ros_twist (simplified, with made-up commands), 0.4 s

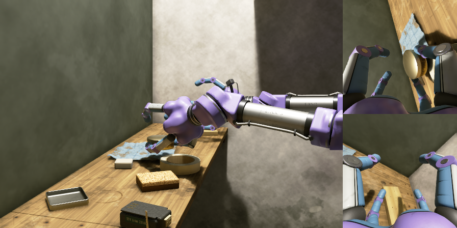R 921 -214 134, 99 14 -6, 13 -98 -14, 139, tips 0 -80 179, 79 0 179, 0 79 179, -79 0 179. L 870 136 103, 85 -37 -38, -53 -54 -66, 93, tips 0 63 179, 50 0 177, 0 -50 176, -63 -3 179. Camera 276 1041 341, 52 -84 -17, -85 -53 1

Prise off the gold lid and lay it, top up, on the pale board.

right_twist: {linear: {x: -0.019, y: 0.041, z: -0.005}, angular: {x: -0.46, y: -0.05, z: 0.48}}
right_gripper: {position: 0.139}
right_thumb: {thumb_x: 0.000, thumb_y: 0.000, thumb_z: 0.000}
right_index: {index_x: 0.000, index_y: 0.000, index_z: 0.000}
right_middle: {middle_x: 0.000, middle_y: 0.000, middle_z: 0.000}
right_ring: {ring_x: 0.000, ring_y: 0.000, ring_z: 0.000}
left_twist: {linear: {x: -0.036, y: -0.225, z: -0.017}, angular: {x: -0.01, y: 0.02, z: -0.68}}
left_gripper: {position: 0.079}
left_thumb: {thumb_x: 0.000, thumb_y: 0.000, thumb_z: 0.000}
left_index: {index_x: -0.002, index_y: 0.000, index_z: 0.001}
left_middle: {middle_x: 0.000, middle_y: 0.000, middle_z: 0.000}
left_ring: {ring_x: 0.005, ring_y: 0.000, ring_z: 0.000}
